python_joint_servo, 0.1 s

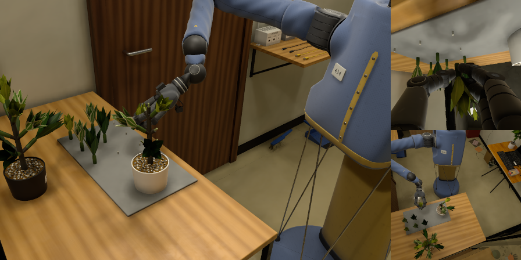R joints 103 63 -116 132 -33 -51 47, 783 -274 111, 84 10 -53, -2 99 15, 0, tips 0 -11 175, 15 13 177, -15 10 176. Torso joints 624. Base. Camera 1019 827 772, -33 -78 -53, -93 36 4
arm.servo_j([1.790, 1.108, -2.019, 2.300, -0.570, -0.892, 0.820])
arm.gripper.move(0.000)
arm.move_thumb(0.000, -0.011, 0.175)
arm.move_index(0.015, 0.013, 0.177)
arm.move_middle(-0.015, 0.010, 0.176)
torso.move(0.624)
base.move(0.000, 0.000, 0.000)

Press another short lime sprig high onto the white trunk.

arm.servo_j([1.888, 1.034, -1.995, 2.268, -0.835, -0.749, 1.189])
arm.move_thumb(0.000, -0.004, 0.172)
arm.move_index(0.015, 0.005, 0.174)
arm.move_middle(-0.015, 0.008, 0.175)
